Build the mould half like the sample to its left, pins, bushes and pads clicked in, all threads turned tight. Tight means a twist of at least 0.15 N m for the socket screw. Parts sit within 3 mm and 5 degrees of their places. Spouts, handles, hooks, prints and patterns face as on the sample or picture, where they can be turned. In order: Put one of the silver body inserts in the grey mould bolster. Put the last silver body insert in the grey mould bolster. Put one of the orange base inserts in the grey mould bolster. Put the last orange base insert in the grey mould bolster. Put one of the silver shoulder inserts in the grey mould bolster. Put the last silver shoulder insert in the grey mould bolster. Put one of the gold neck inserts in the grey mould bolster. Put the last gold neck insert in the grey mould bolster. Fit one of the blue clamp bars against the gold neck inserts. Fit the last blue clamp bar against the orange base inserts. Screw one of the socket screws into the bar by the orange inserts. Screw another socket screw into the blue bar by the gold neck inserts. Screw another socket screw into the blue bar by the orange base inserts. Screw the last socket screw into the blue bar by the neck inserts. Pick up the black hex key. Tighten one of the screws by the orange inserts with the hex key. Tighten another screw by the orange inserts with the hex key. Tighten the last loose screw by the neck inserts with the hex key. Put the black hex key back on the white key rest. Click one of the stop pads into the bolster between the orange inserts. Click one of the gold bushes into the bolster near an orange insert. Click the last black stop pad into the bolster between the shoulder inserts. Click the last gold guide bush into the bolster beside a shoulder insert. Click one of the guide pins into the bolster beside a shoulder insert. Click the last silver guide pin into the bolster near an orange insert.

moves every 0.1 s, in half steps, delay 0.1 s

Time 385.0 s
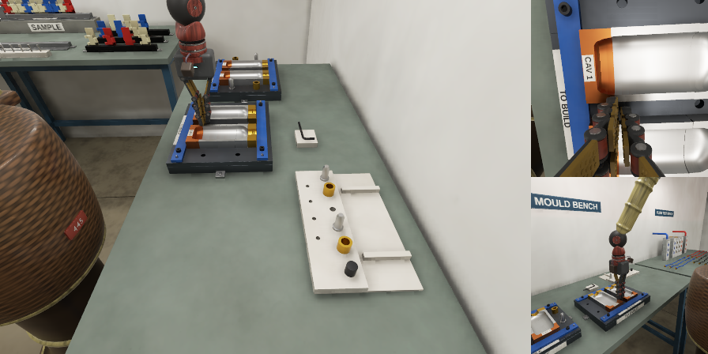C542 R455601430500600500600500504002e411446392

R496526498498500500510
R496514498
R496504498
R496494498
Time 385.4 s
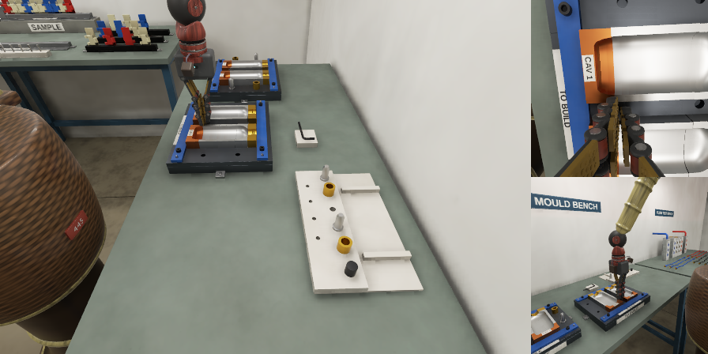C542 R455601430499600500600501504004e411446392

R496490498
R494490496
hold
R496492496
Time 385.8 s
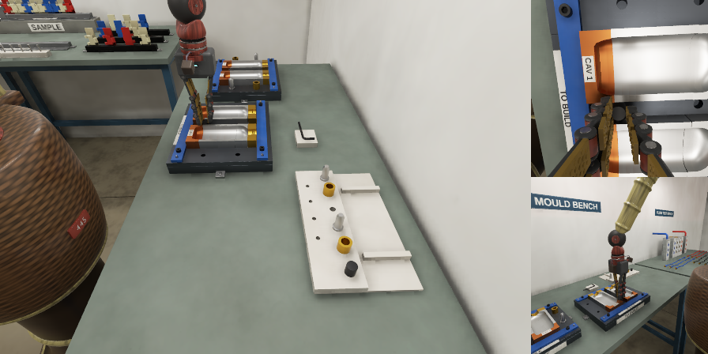C542 R455601430499600499600501504016e410445391

hold
R498494498500500500515
R500484496
R504474490
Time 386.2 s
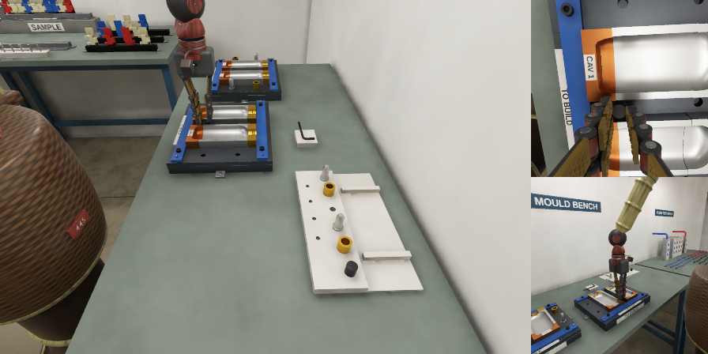C542 R455599430499600499600501504016e409444391

R520472472
R534480448
R556488420
R572494402
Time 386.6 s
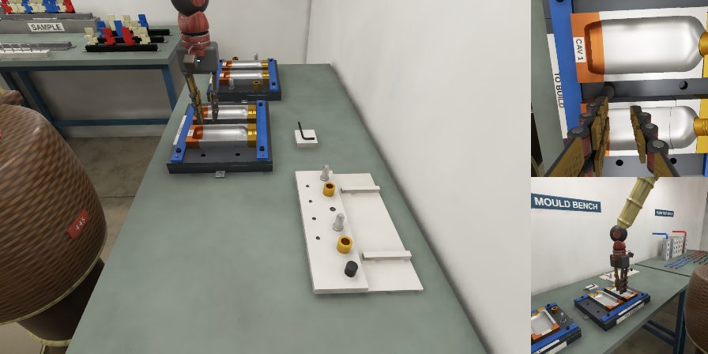C542 R460596423500600500600500504030e410442387

R582496390
R584496386500500498500
R584496386
R584496386
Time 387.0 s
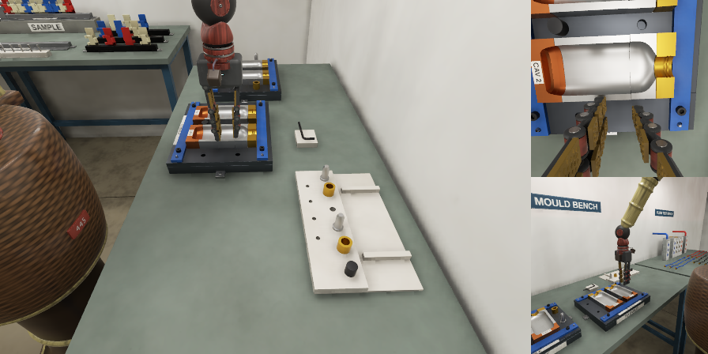C542 R479595398499600501600501504031e420443372

R586498386
R588496384
R586498384
R584496384
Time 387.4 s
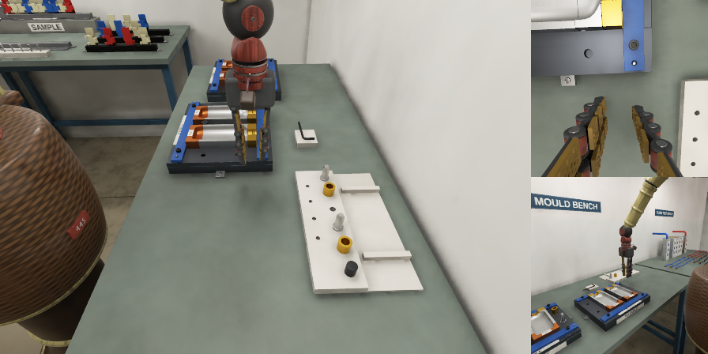C542 R496595374499600501600501504031e429446360

R586498386
R586498384
R586498384
R586496384
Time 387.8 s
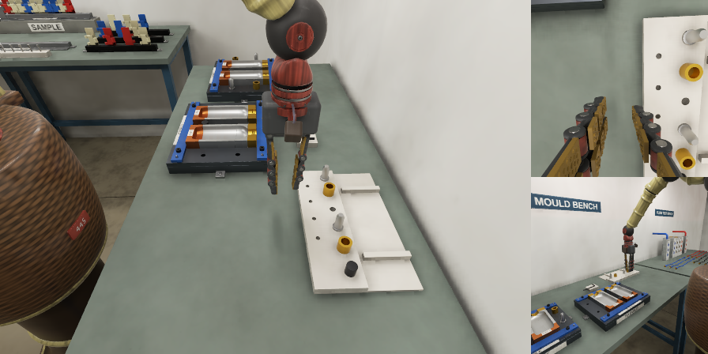C542 R512595354499600500600501504031e436451351

R586496386
R584498388
R578502396
R566508410
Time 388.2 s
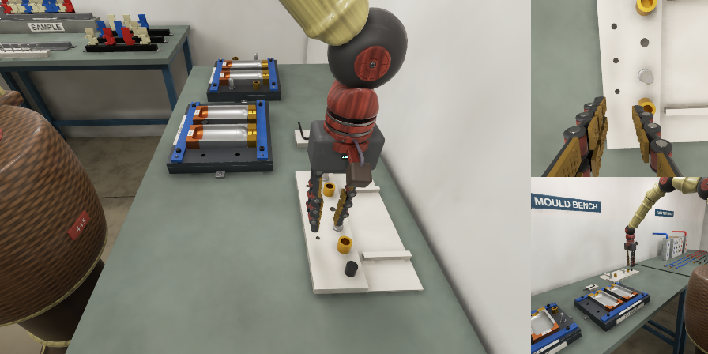C542 R531596328499600500600501504031e447463337

R548514434
R530516458500500498500
R512510482
hold
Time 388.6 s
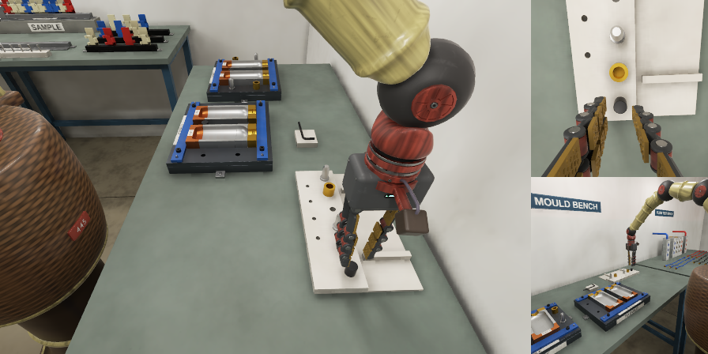C542 R538599318499600501600501504031e452470331

hold
hold
hold
hold
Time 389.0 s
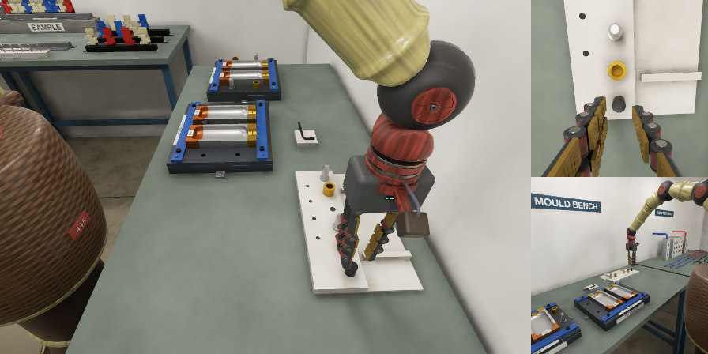C542 R538599318500600500600500504031e452470331

hold
hold
R498498502
hold
hold
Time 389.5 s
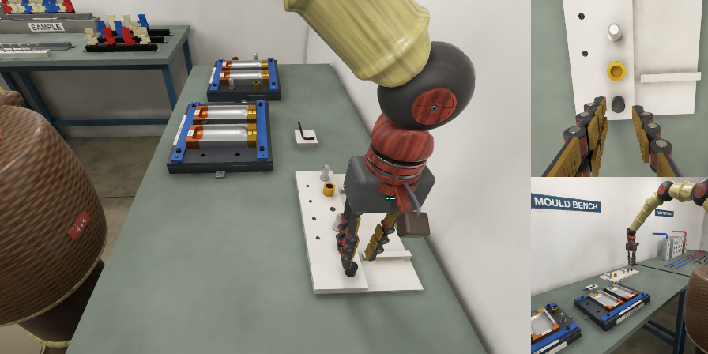C542 R539599318500600500600500504031e452470332

hold
R496498498
R496502498
R496512496
R496522496
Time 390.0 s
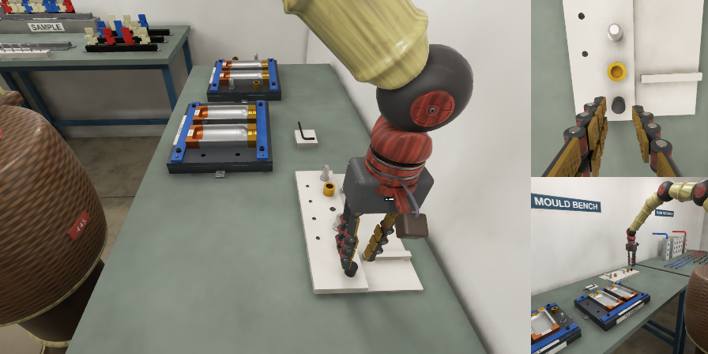C542 R538600318500600500600500504031e452471331

R496528496
R496528498
R496520500
R498510500
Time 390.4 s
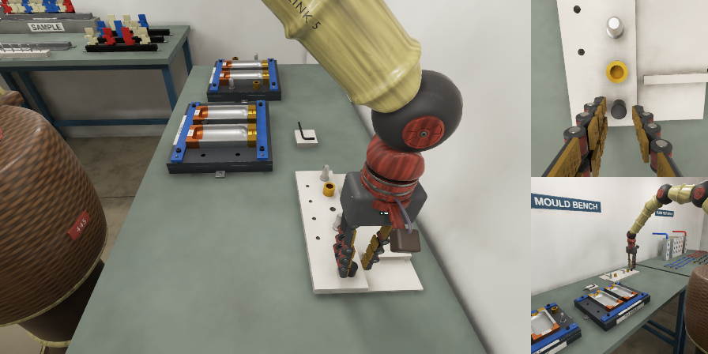C542 R538606318500600500600500504031e454474331

hold
hold
R496496500500500500469
hold
hold
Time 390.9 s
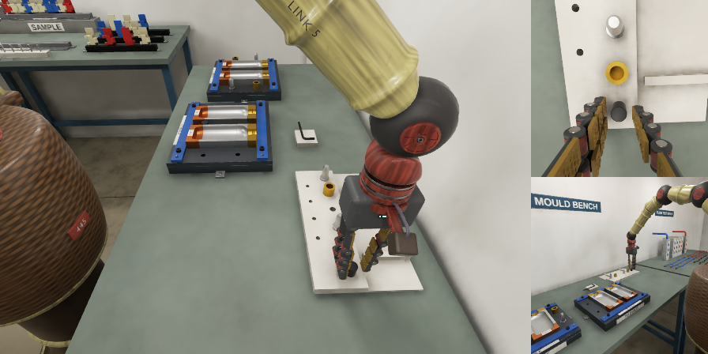C542 R538607318500600500600500504031e454475331

hold
hold
hold
hold
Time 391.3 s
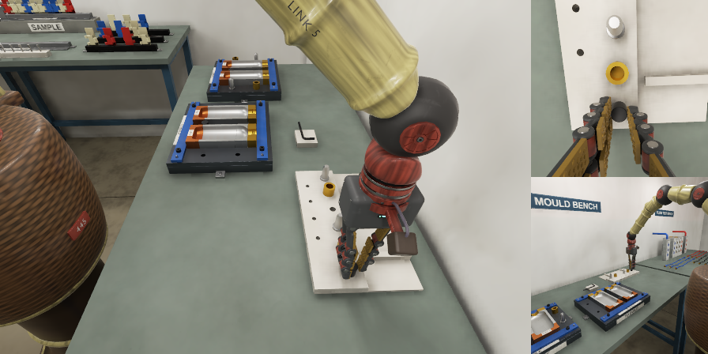C542 R538607318500600500600500504018e454475331

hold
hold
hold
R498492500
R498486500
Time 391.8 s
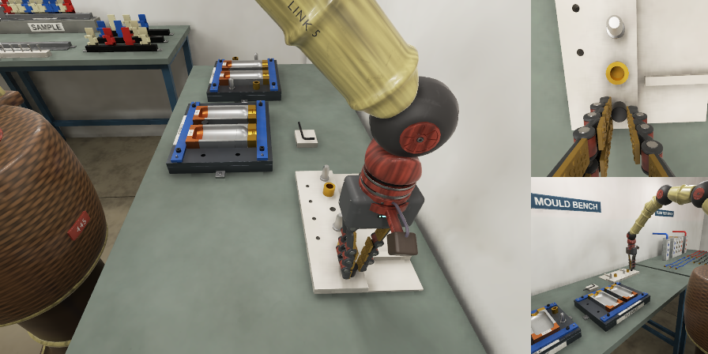C542 R538607318500600500600500504018e454475331

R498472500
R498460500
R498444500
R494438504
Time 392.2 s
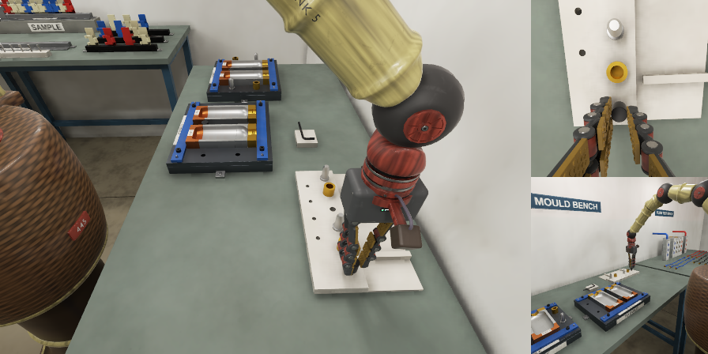C542 R538601318500600500600500504019e452470331

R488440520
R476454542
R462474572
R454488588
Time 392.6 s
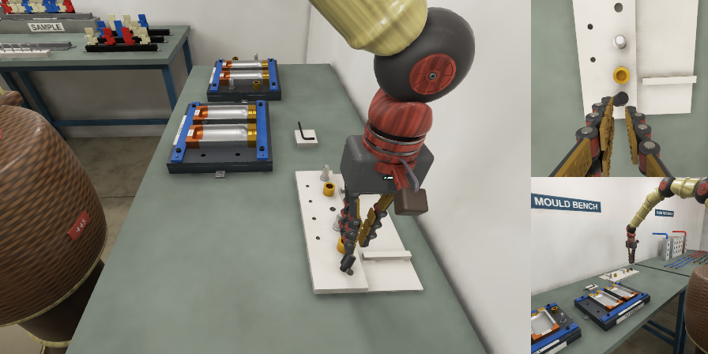C542 R536592322500600500600500504011e448464334

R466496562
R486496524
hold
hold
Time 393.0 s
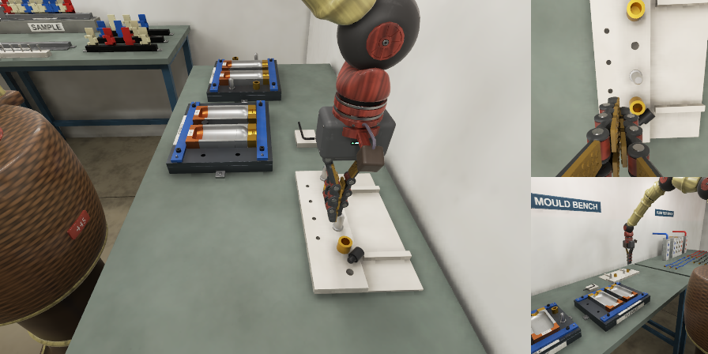C542 R530591335500600500600500504000e445459340

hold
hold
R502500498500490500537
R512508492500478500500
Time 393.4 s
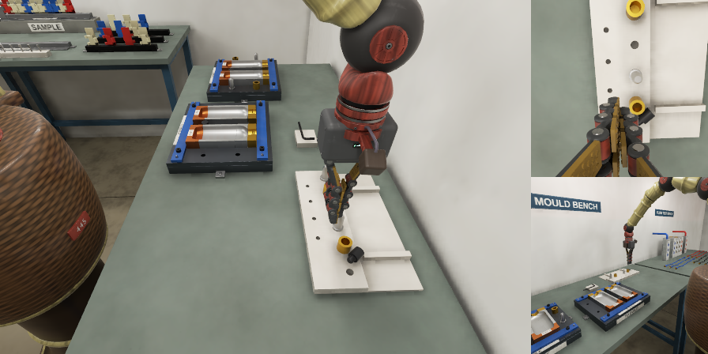C542 R530591334500600500600500505000e445459340

R526522486500462500500
R532530482500450498500
R528532486500456498500
R518524490500470498500
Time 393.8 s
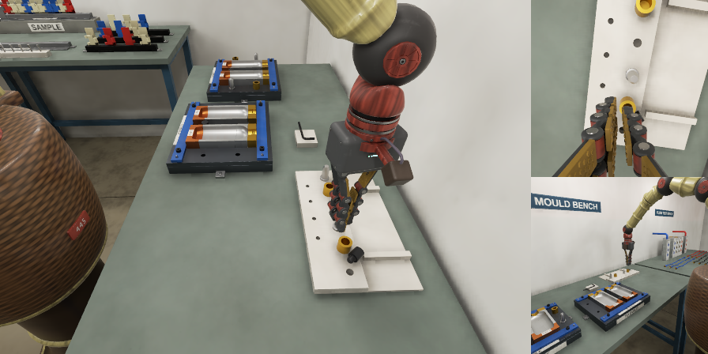C542 R536596332500600500595500533014e450467339

R506512494500484498500
hold
hold
hold
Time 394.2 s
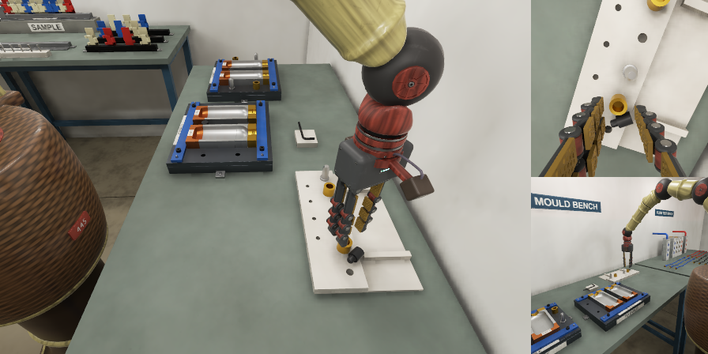C542 R538599331500600500591500542037e451468338

hold
hold
hold
hold
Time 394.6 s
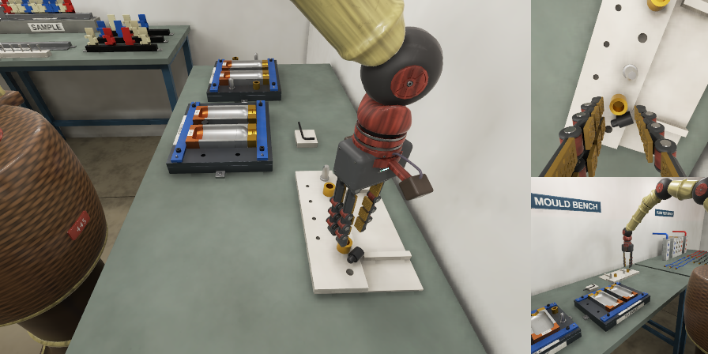C542 R538599331501600500591500542037e451468338

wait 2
R498500498
R498506496
R496518496
R496528496
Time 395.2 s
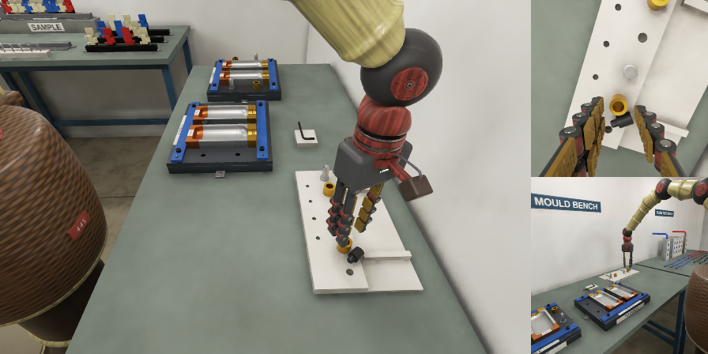C542 R538600331501600500591500542037e451469338

R496536498
R498538498
R498530500
R498518500
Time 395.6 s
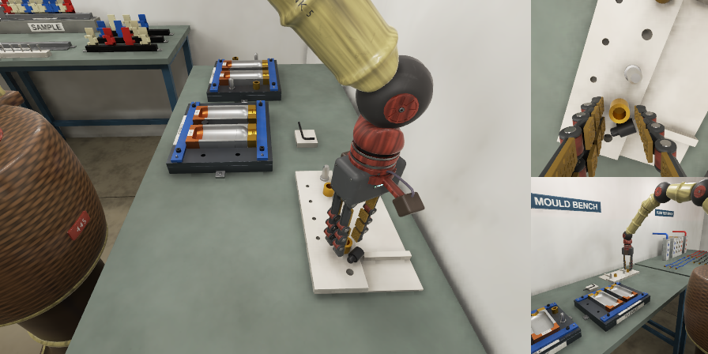C542 R538608330500600500591500542037e454474338

hold
R496498498
hold
R498496498500500500463
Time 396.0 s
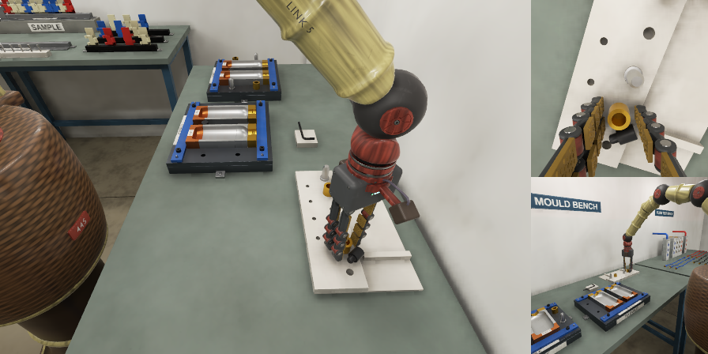C542 R537610330501600500591500542037e454475338

hold
hold
hold
hold
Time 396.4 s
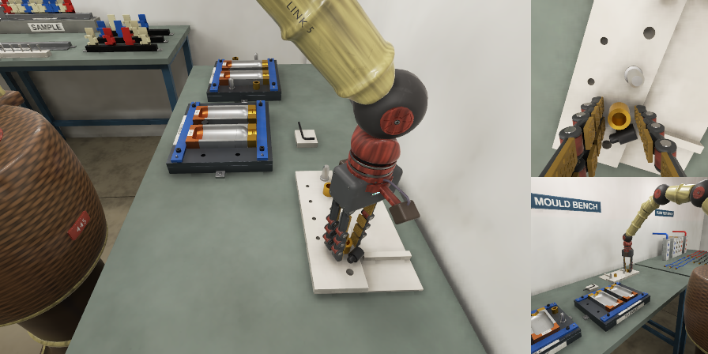C542 R538610330500600500591500542037e454475338

hold
hold
hold
hold
hold
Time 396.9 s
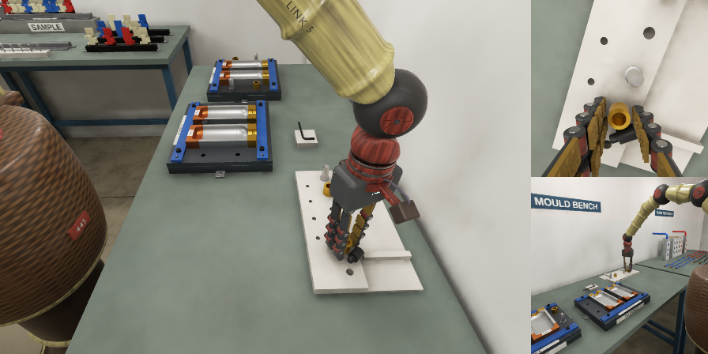C542 R538610330500600500591500542028e454475338

hold
hold
hold
hold
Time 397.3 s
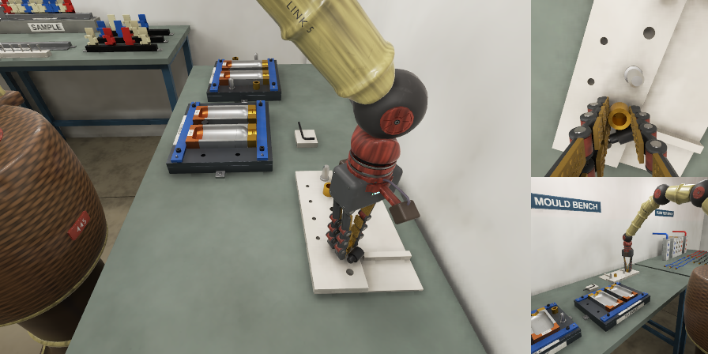C542 R538610330500600500591500542024e454475338

R496492498
R498486498
R498472498
R498460500
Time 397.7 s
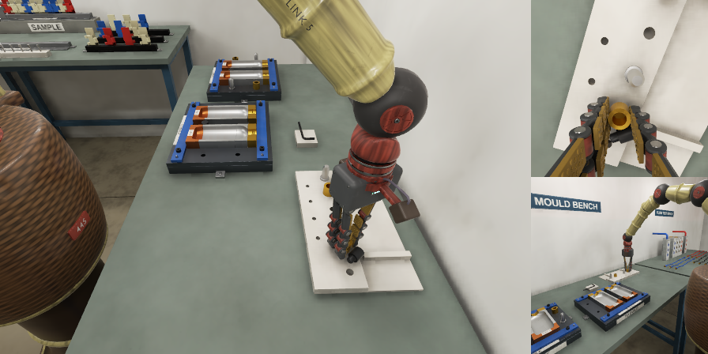C542 R538609330500600500591500542023e454474338

R496444500
R492436504
R484442520502502502500
R472456542502504502500
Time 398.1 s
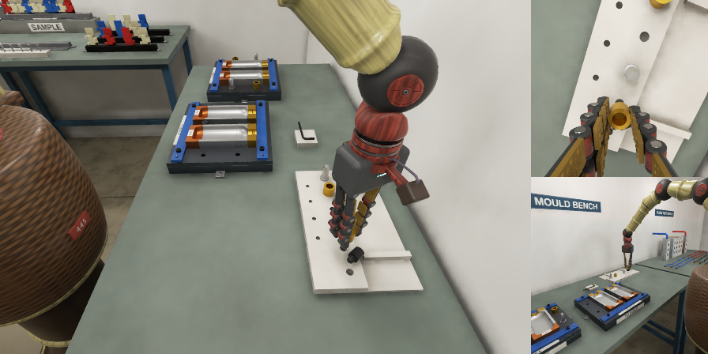C542 R537600331501600500591500542023e451468338

R454476568500506502500
R442488590500508500500
R430496606500508500500
R426494612500510500500
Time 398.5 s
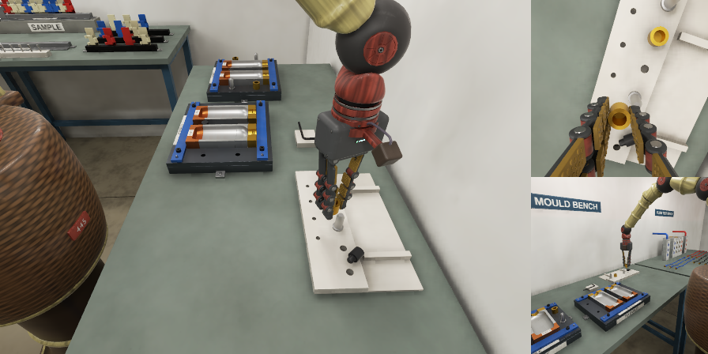C542 R528594346500600500593500537023e443458348

R424494614500510502500
R426496612502510502500
R426498612502508502500
R426496612502510500500
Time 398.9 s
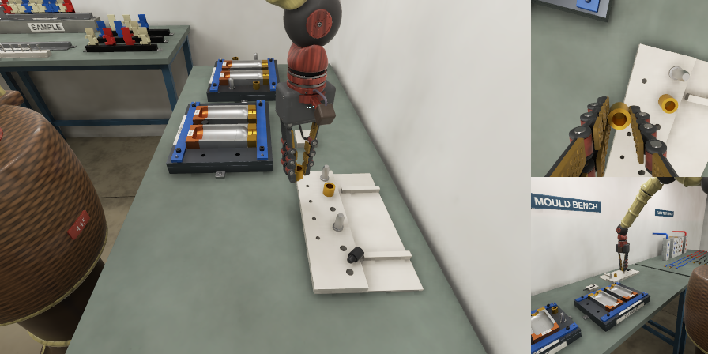C542 R513594370500600499595500531023e436452360

R426496614502510500500
R424496614502510502500
R426496612502510502500
R426496612502510502500
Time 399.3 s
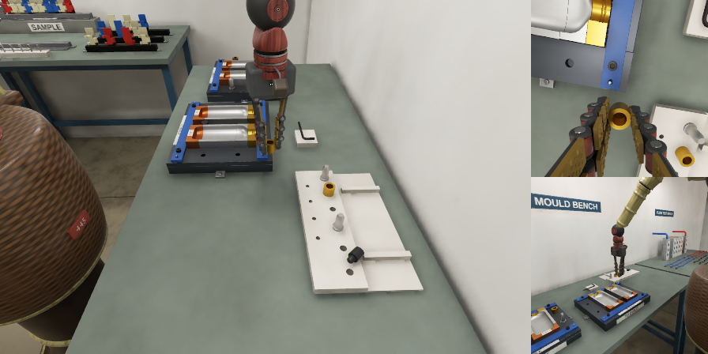C542 R498594394500600500597500524023e428448372

R426496612502510500500
R426494614500510500500
R426494614500508500500
R426496614502508502500
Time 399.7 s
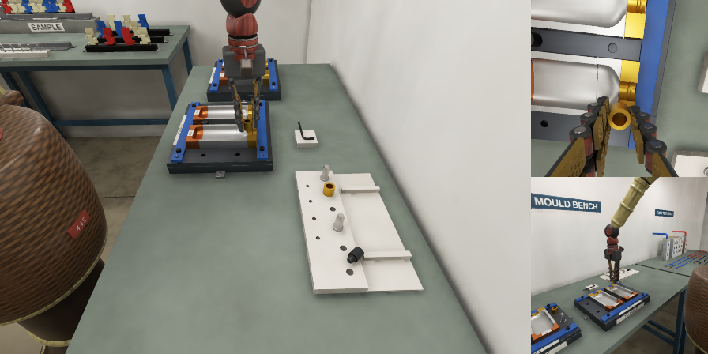C542 R483594418501600499599500517023e420447384

R426496614502510502500
R428496614502510500500
R428494614502510500500
R428496610502510500500
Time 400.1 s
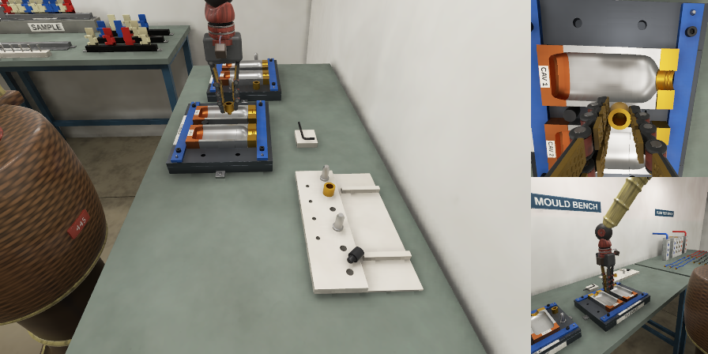C542 R469594441501600499599499510023e413448396

R438496596502508502500
R450502576502506502500
R468514548
R482524526502502500500
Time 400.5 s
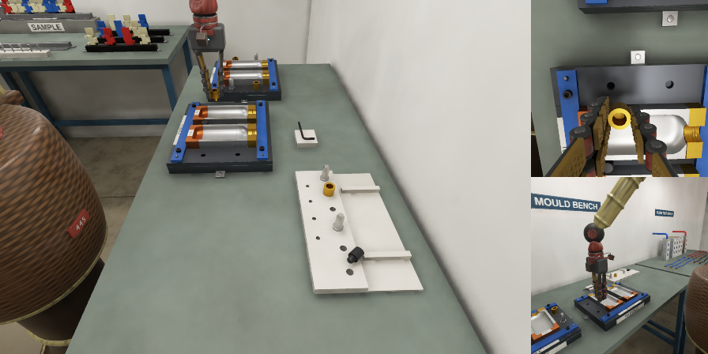C542 R458594459500600499600500505023e409450403

R492524510
R498518502
R500506500
hold
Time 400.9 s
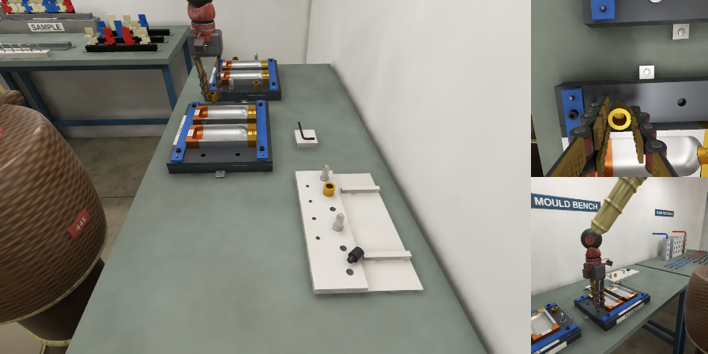C542 R456599463500600500600500504023e409453407

R498496498
hold
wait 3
R496498498
R496500498
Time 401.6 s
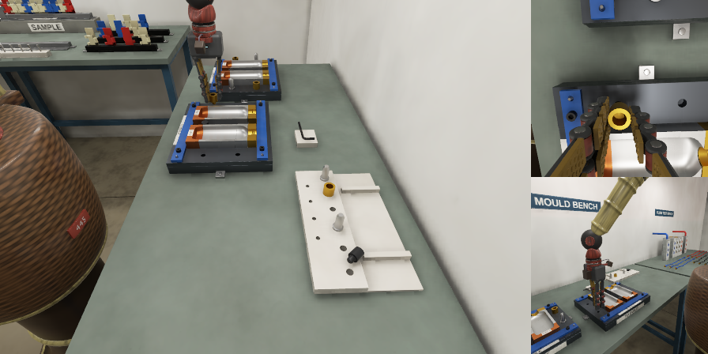C542 R456600463500600500600500504023e409453407

R496506496
R498510498
R498512498
R498512498
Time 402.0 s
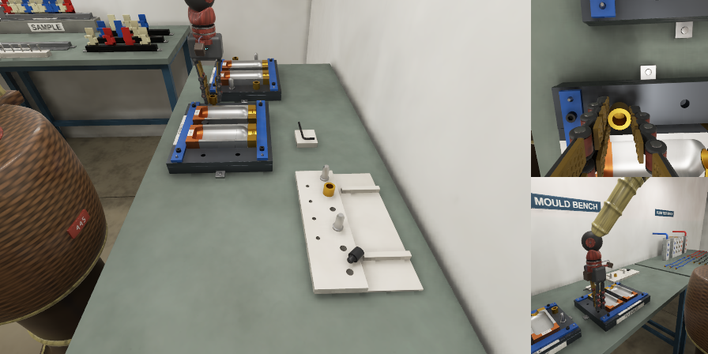C542 R456602462500600500600500504023e410455408

R498508498
R498504498
hold
hold
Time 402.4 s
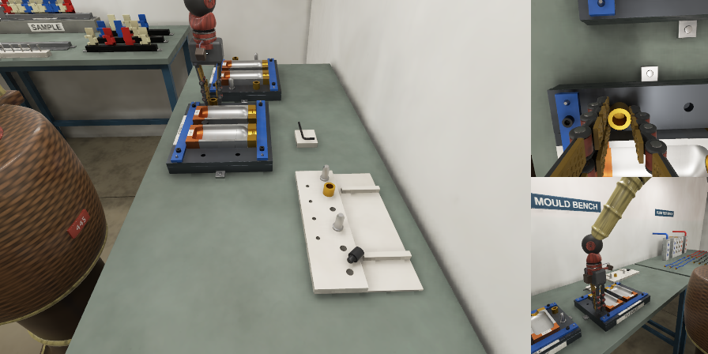C542 R456604462500600500600500504023e410456409

hold
R498498498
R498502498
R498508498
R498512498
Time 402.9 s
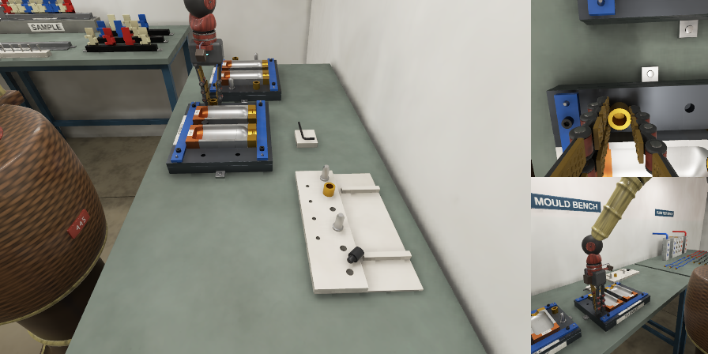C542 R456605463500600500600500504023e411457409

R498516498
R498522498
R498526498
R498526496
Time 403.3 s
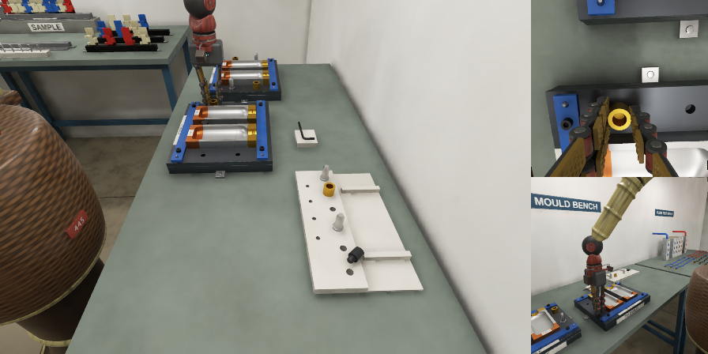C542 R456606463500600500600500505024e411458410

R500524496
hold
hold
R498520498
R498516498
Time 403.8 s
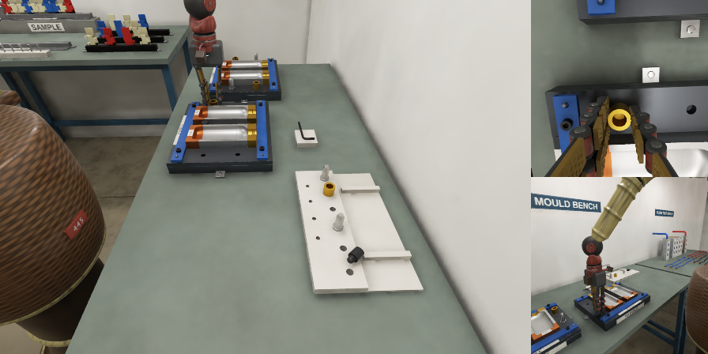C542 R456606463500600500600500505024e412458410

R500506496
R500498496
R500494496
R500490496
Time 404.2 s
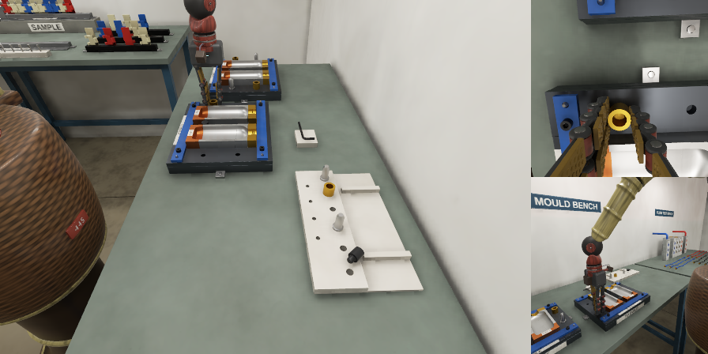C542 R456606463500600500600500505024e411458410

hold
hold
hold
R500490498500500500511
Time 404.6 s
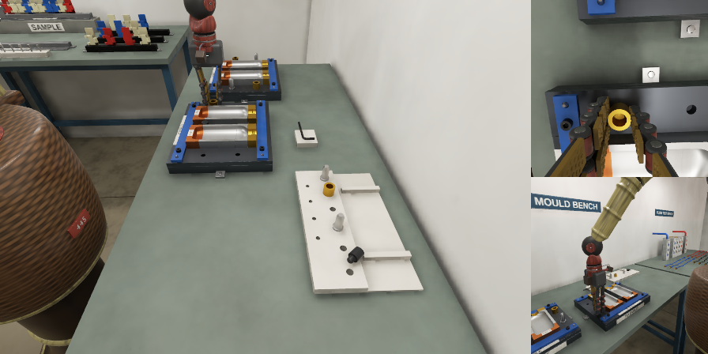C542 R456606463500600500600500505024e411457409

hold
hold
hold
hold
hold
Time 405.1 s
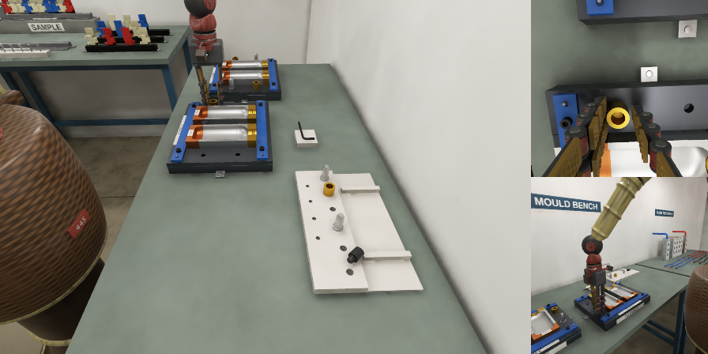C542 R456605462500600500600500504035e411456409

hold
hold
hold
hold
R498484496
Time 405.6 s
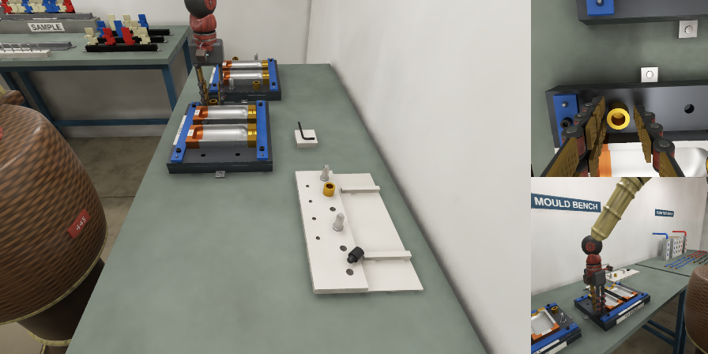C542 R456605463500600500600500505035e411457409

R498470496500500500506
R500452496502504500500
R504444490500508500500
R516456470500522500500
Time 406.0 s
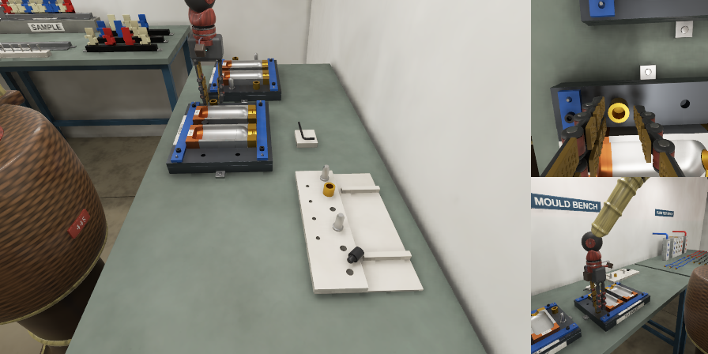C542 R456599462500600500600500503035e409452406

R528476448500542500500
R546492420500566500500
R560494402500582500500
R568498386500592500500
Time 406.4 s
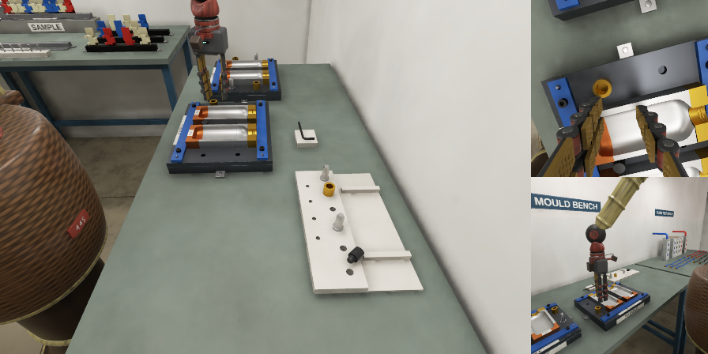C542 R464594450500600501595500469041e413448397

R570498382498596500500
R572496382498598498500
R570496382498598498500
R570498382498598500500
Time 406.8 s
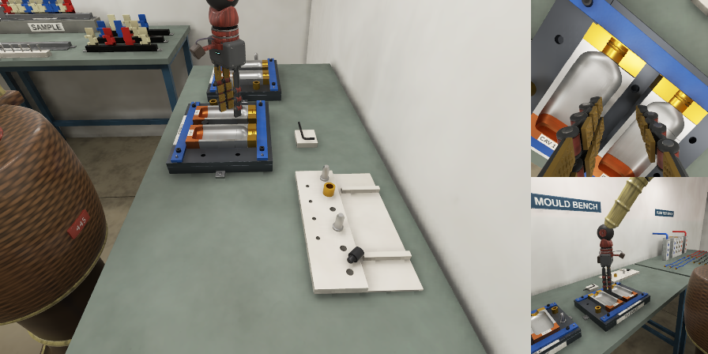C542 R478595426500600501554501416041e420447385

R570498382498598500500
R572498382498598500500
R572498382498598498500
R572496384498598498500
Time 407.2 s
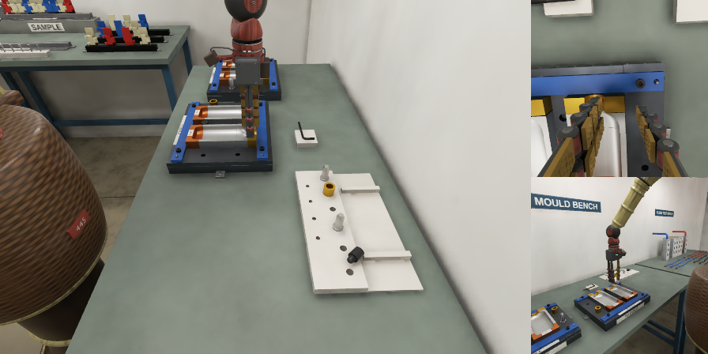C542 R491595405499600501495501400041e426448376

R572496384498598500500
R572496382498598500500
R572498382496600500500
R572498382496600500500
